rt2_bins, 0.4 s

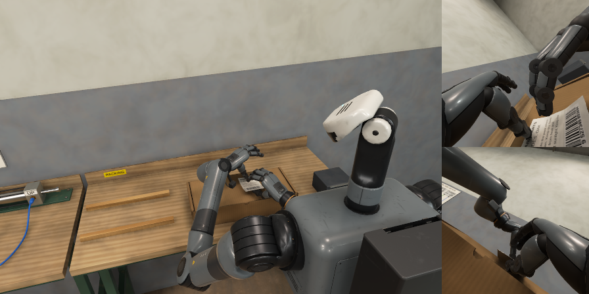R 520 73 980, 81 42 -42, 37 20 91, 33, tips 16 18 123, 25 68 125, 6 68 125, -14 68 121. L 619 41 998, 34 -62 -70, -32 63 -71, 90, tips 17 6 124, 28 -100 125, 6 -100 125, -17 -100 121. Base. Camera -367 383 1688, 85 -19 -50, -24 -97 -5

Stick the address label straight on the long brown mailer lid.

0 124 129 129 128 128 128 172 128 130 128 128 128 128 128 128 128 128 128 128 128 128 128 128 128 128 1 128 128 128 128 128 128 128 128 128 128 128 128 128 128 128
